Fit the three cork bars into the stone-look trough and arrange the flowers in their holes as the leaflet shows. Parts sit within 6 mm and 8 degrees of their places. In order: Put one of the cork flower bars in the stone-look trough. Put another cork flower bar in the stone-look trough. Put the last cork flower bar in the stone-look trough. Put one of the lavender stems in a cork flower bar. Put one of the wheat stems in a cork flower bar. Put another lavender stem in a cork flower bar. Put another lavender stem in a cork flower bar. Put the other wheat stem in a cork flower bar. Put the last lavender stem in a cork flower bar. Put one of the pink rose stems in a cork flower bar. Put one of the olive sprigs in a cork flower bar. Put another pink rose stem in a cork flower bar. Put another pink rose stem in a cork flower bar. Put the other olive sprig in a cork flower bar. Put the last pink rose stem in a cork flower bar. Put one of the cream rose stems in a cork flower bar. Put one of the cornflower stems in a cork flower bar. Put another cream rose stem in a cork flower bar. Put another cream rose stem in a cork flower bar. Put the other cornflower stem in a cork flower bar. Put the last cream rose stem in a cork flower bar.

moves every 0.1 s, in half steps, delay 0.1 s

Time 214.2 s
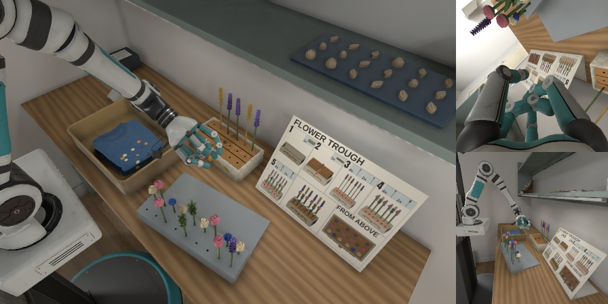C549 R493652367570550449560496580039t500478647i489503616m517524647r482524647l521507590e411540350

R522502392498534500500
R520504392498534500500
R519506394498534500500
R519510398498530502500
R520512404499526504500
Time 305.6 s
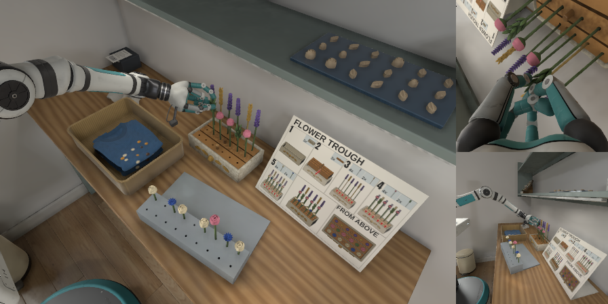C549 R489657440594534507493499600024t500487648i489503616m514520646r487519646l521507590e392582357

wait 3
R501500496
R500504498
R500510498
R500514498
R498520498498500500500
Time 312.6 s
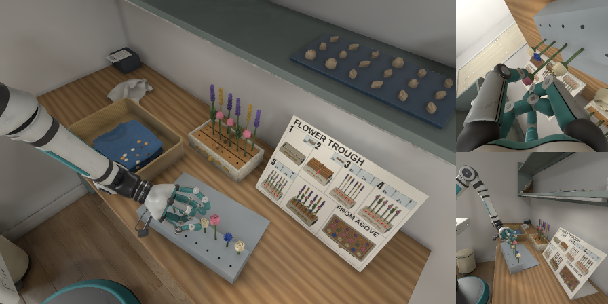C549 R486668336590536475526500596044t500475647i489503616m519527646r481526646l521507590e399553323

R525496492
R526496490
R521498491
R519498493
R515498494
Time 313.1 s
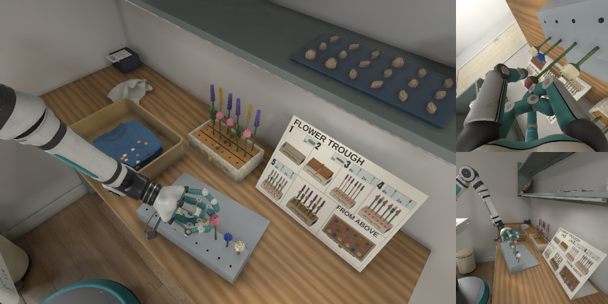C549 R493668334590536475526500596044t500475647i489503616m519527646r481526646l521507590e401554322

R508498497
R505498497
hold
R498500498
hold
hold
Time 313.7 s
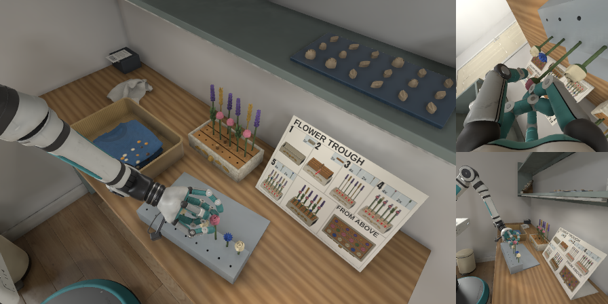C549 R495668334590536475526500596044t500475647i489503616m519527646r481526646l521507590e403554321

hold
Rt500504501m498498501r502498501
Rt500504500m498498500
Rt500505500m498497500r502497500
Rt500505500m498496499r503496499
Rt500505500m498496499r503496499
Rt500505499m498497499r503496499
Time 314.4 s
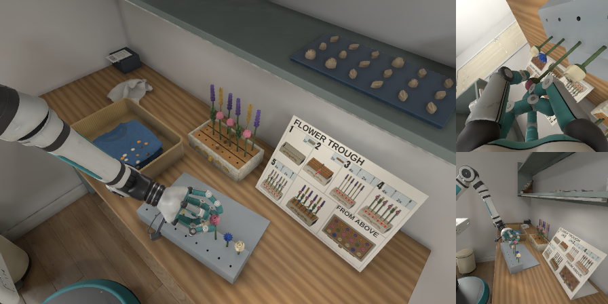C549 R495668334590536475526500596034t500482647i489503616m517523647r484523647l521507590e403554321

Rt500505499m497497499r503496499
Rt500505499m497497499r503496499
Rt500505499m498497499r503495498
Rt500505499m498497499
hold
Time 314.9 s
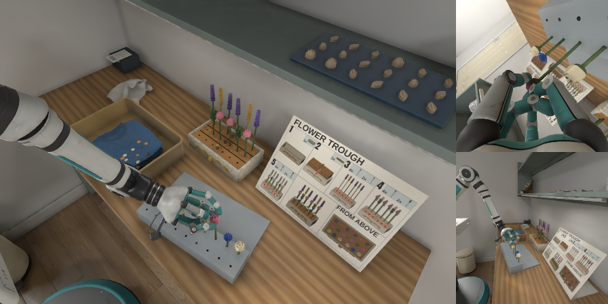C549 R495668334590536475526500596026t500486648i489503616m514520646r486520646l521507590e403554321

Rt500506498
R500498498m498498500
R501496494
R501492492
R501478494
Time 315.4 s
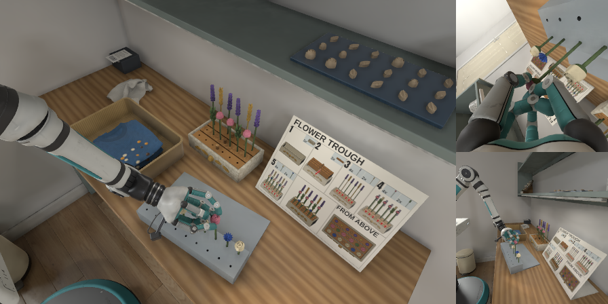C549 R495668333590536475526500596026t500486648i489503616m514520646r486520646l521507590e402554320

R501462496
R499454496
R498452498
R500452500
R501454504
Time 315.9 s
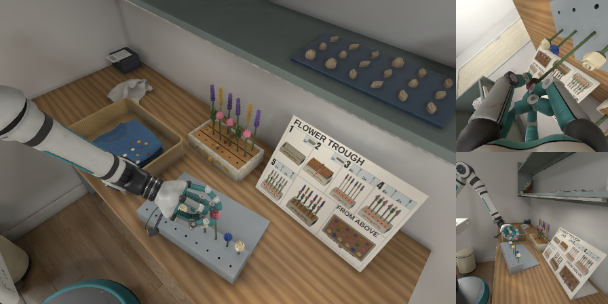C549 R495658333590536476526500596026t500486648i489503616m514520646r486520646l521507590e397548316

R503454521501500496500
R504452545499498492500
R498452568499496492500
R492458584499494494500
R487466593498492498500
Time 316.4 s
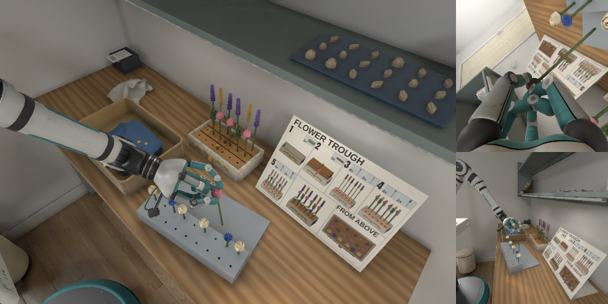C549 R495645343592532477525499597026t500486648i489503616m514520647r486520646l521507590e391545315

R482474596500492502500
R480480598501490504500
R478484598501490504500
R478488598501490504500
R478490598503490505500
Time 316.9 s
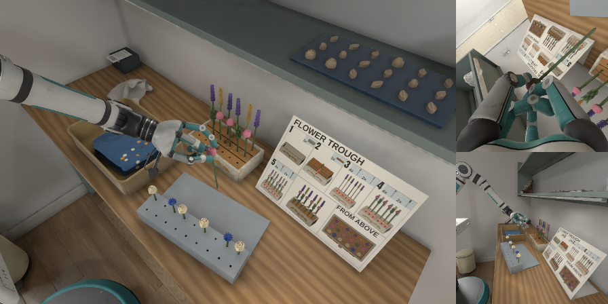C549 R490639373593534485516500599026t500486648i489503616m514520647r486520646l521507590e387548325

R478492598503490507500
R480492598503488507500
R480494598503488505500
R480494598503490505500
R480498598503490505500
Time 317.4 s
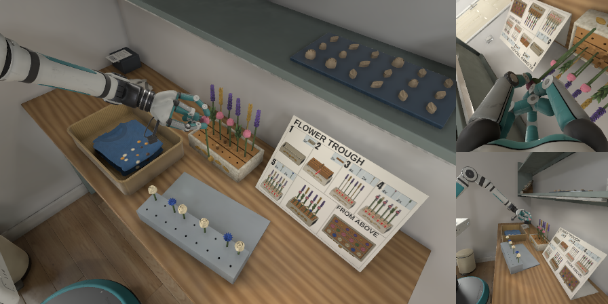C549 R484637402592539495507498600026t500486648i489503616m514520647r486520646l521507590e385554335

R480500598503490505500
R484502599503490505500
R486504599503488505500
R492508598502488500500
R499512593500490498500
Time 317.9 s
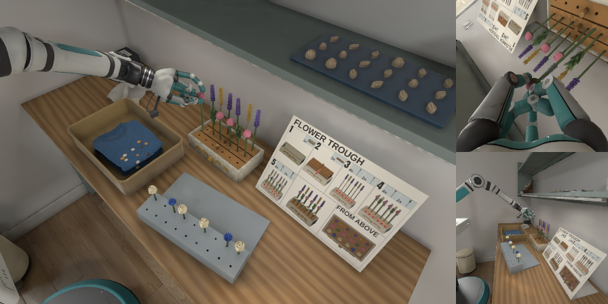C549 R480638428590543503499496600026t500486648i489503616m514520647r486520646l521507590e385562345

R510520572499494494500
R518524547497496492500
R515528522497496493500
R507528505
R501528496
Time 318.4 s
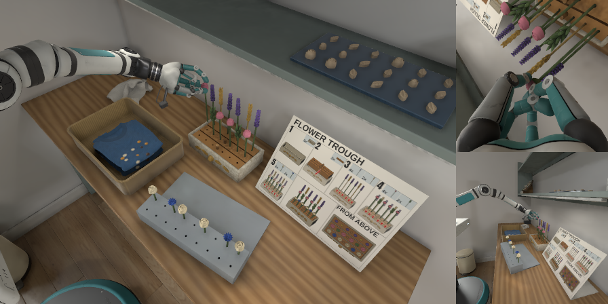C549 R482645447592539507493499600026t500486648i489503616m514520647r486520646l521507590e388579357

R501526496
R501516496
R501504496
hold
hold
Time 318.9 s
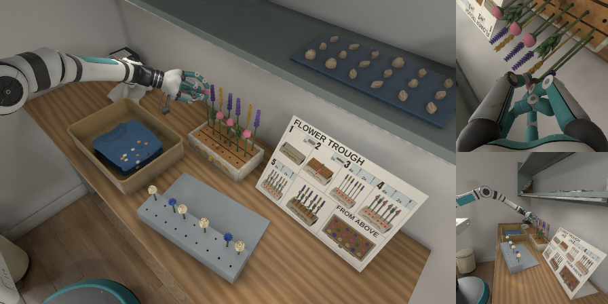C549 R483650447592538507493498600026t500486648i489503616m514520647r486520646l521507590e388581358

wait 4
R501496496
hold
hold
hold
R495502495
R491504493
R493506493
R495506495
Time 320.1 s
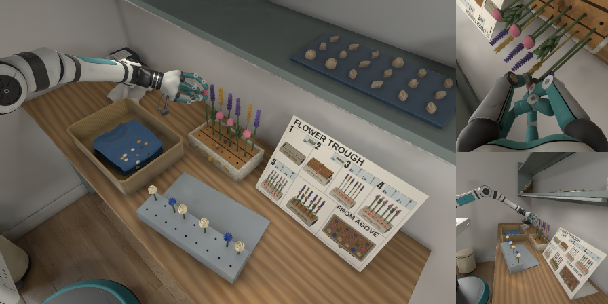C549 R481651446592538507493498600026t500486648i489503616m514520647r486520646l521507590e388580357

R499508496
R501506496
R501506496
R498504498
R498504498
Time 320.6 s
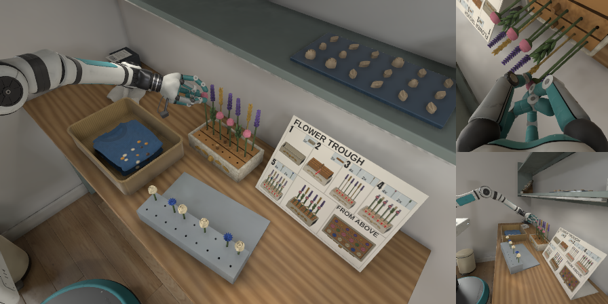C549 R481654446592538507493498600026t500486648i489503616m514520647r486520646l521507590e388581358

R500502498
R501500496
hold
hold
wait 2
R500502498
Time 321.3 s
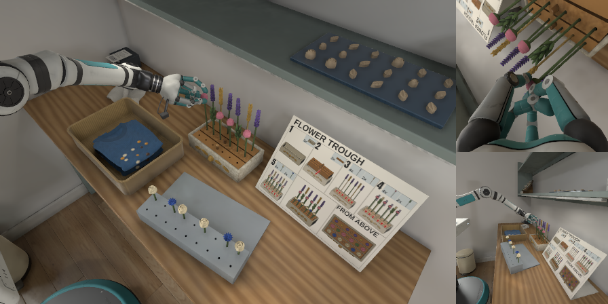C549 R481655446592538507493498600026t500486648i489503616m514520647r486520646l521507590e388582358

R502506500
R504510501498500502500
R504514499
R502520498500500502500
R500520498
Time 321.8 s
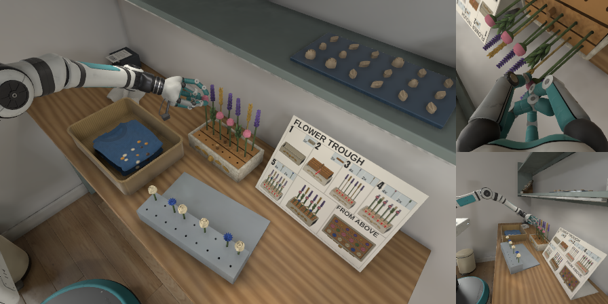C549 R482659446592540507493500600026t500486648i489503616m514520647r486520646l521507590e389585359

R500520498
R501518496
R501514496
R501510496
R500506498
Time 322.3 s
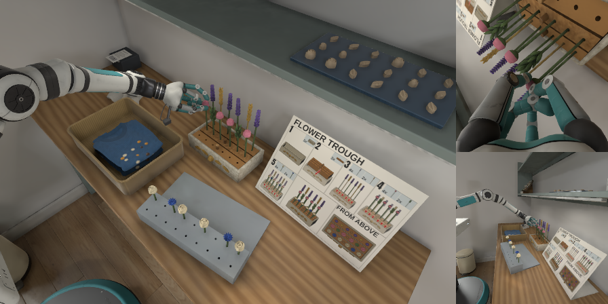C549 R482663446592540507493499600026t500486648i489503616m514520647r486520646l521507590e389587360

R498504498
hold
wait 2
Rt500496500m502502500r498502500
hold
Rt500496500
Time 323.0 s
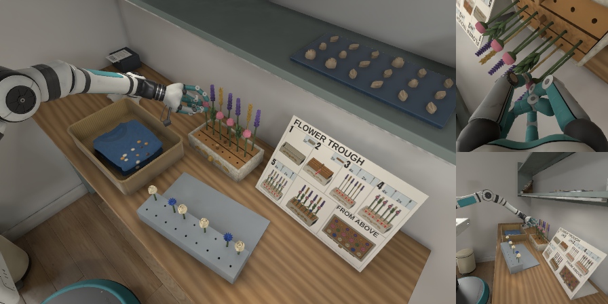C549 R482665447592540507493499600029t500484648i489503616m515521647r485521646l521507590e389588361

Rt500496500m502503500r499502500
Rt500496500r498503500
Rt500496500
Rt500496500
Rt500495500m501501500
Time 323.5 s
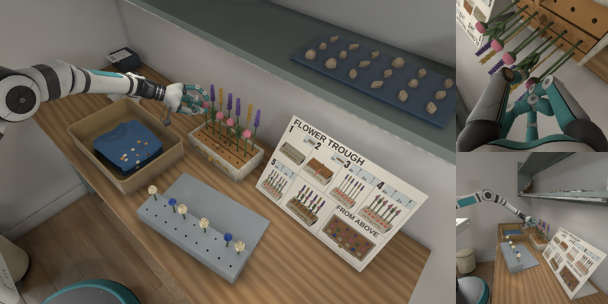C549 R482665447592540507493499600037t500479648i489503616m517524647r483524646l521507590e389588361

hold
Rt500498499
Rt500501499
Rt500502499
R499498496
R482496495
R464494495
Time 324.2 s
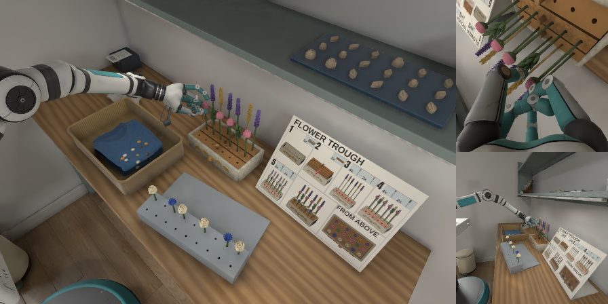C549 R482665446592540507493499600041t500475647i489503616m518525647r482525646l521507590e389588361

R454494493
R455494490498500500500
R467492477497496495500
R481488461495490491500
R497488439490486486500
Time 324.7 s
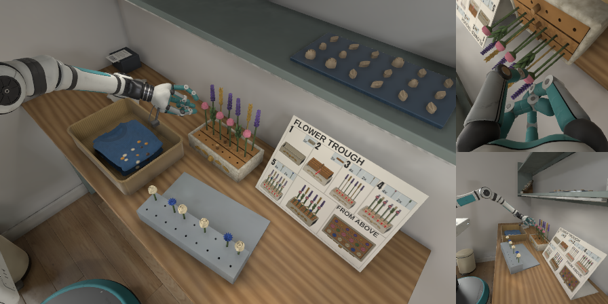C549 R471663443592537509490501599041t500476647i489503616m518525647r482525646l521507590e384579358

R509486421488482484500
R516486413488480482500
R521486410488480484500
R523488410490480486500
R523490408492482489500
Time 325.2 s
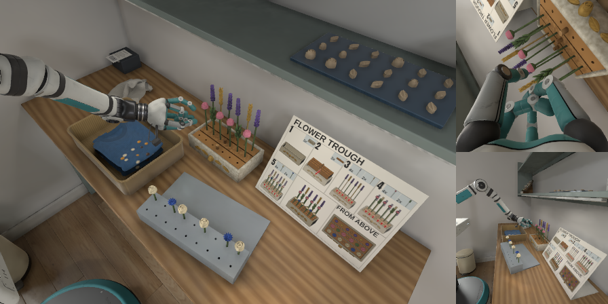C549 R474660422594525523473515595041t500476647i489503616m518525647r482525646l521507590e387565346

R523492408493482489500
R523492408493482491500
R520494406495482493500
R518496406497482495500
R516498405498482498500
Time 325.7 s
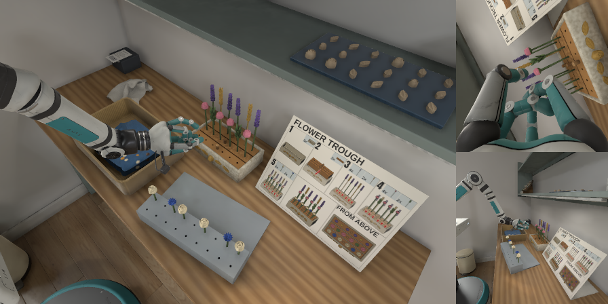C549 R480658397590520538458523588041t500476647i489503616m518525647r482525646l521507590e394556332

R515500407500484500500
R511502407500484502500
R509504408501484504500
R507506410503486507500
R505508412503486507500
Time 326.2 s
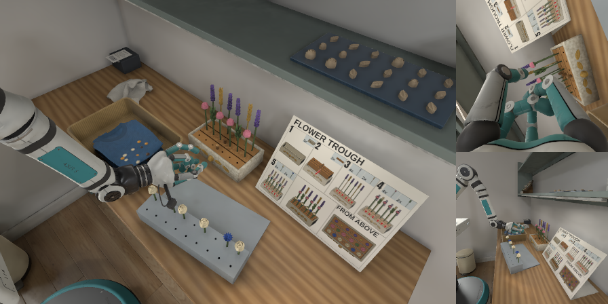C549 R483659372583521552444522580041t500476647i489503616m518525647r482525646l521507590e401551316

R500512413503486508500
R498514415503486510500
R496518417502488512500
R495524419502488512500
R493530422500486514500
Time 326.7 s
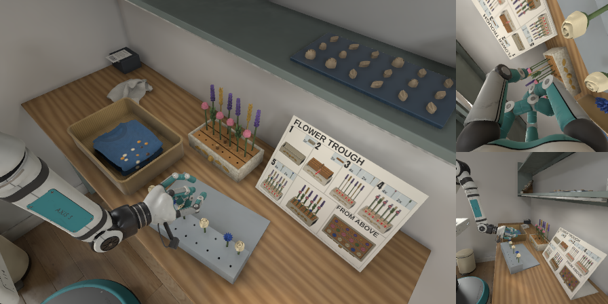C549 R482663350575527561434515574041t500476647i489503616m518525647r482525646l521507590e406549302

R491534424498486516500
R490540428498486516500
R490546432498484516500
R492546446496484516500
R495542463496488516500
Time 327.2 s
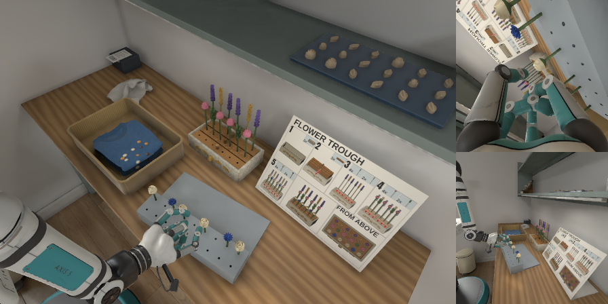C549 R480674330561537570423505564041t500476647i489503616m518525647r482525646l521507590e414553286

R502532488496492512500
R511520510497494506500
R517512523
R517506525
R508500515
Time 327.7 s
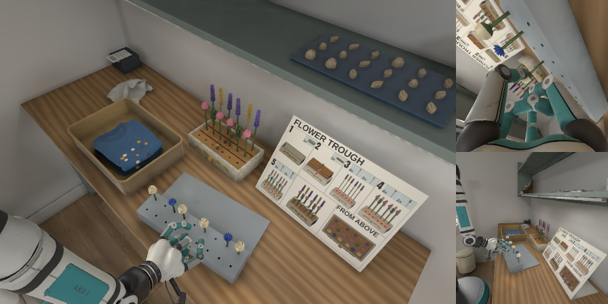C549 R482683329552544573418500558041t500476647i489503616m518525647r482525646l521507590e420558284

hold
hold
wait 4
R498500502
hold
hold
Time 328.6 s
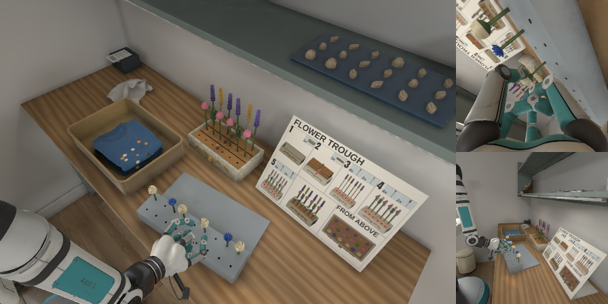C549 R483683330552544573418500558041t500476647i489503616m518525647r482525646l521507590e420558285

hold
R505496509
R512496518
R513498520502500500500
R513498520
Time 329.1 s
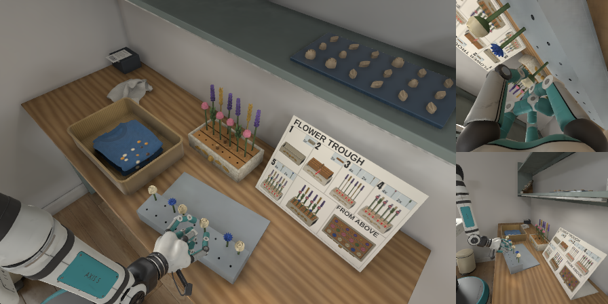C549 R484683333552544573418500558041t500476647i489503616m518525647r482525646l521507590e420559286

R512496518
R510496516
R507498511
R503498507
R502498502
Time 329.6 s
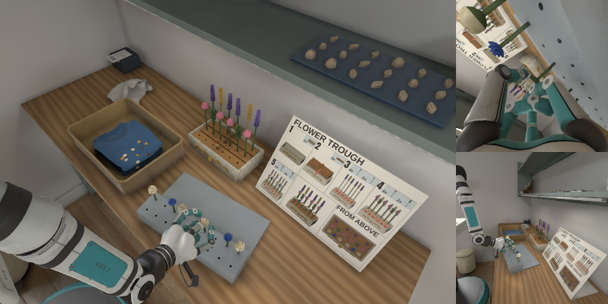C549 R488683338552543574418500558041t500476647i489503616m518525647r482525646l521507590e421560289

hold
hold
Rt500503501m498498500r501498500
Rt500504500
Rt500505500m498497500r502497500
R498498500t500505500m498496499r502497500
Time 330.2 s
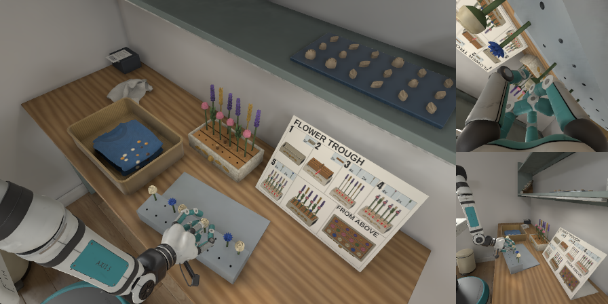C549 R488683338552543574418500558036t500479648i489503616m517523647r483523646l521507590e421560289

Rt500505499m497496499r502497499
Rt500505499m497496499r503496499
Rt500506499m497496499
Rm497496498r503497499
Rt500505499r503496498
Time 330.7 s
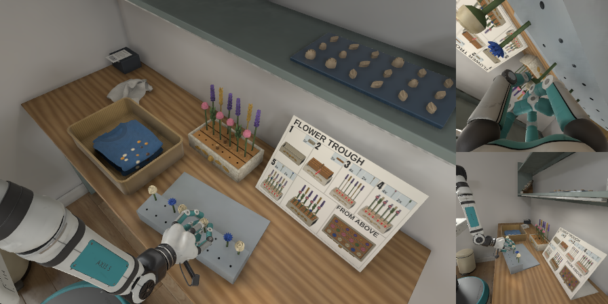C549 R488683338552543574418500558026t500485648i489503616m514519646r486520646l521507590e421560289

Rt500506498
hold
hold
R500496498
R500490498
R500476498
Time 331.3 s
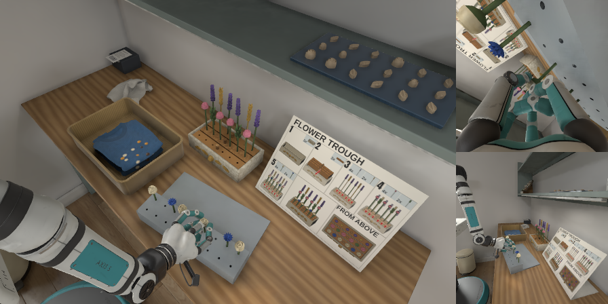C549 R488683338552543574418500558025t500485648i489503616m514519646r486519646l521507590e420559289

R498464498
R498456500
R498452500
R498452500
R497450504
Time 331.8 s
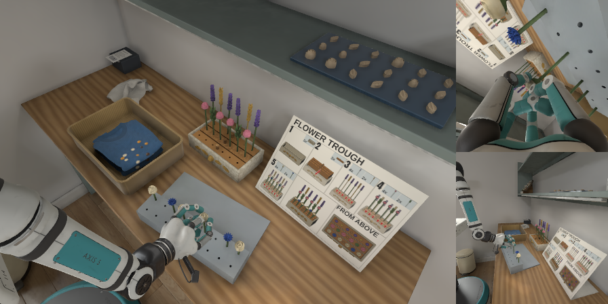C549 R488672338552544573419500558025t500485648i489503616m514519646r486519646l521507590e412552289

R494446525
R493446549502502502500
R490450573
R487456589
R486464595502500502500
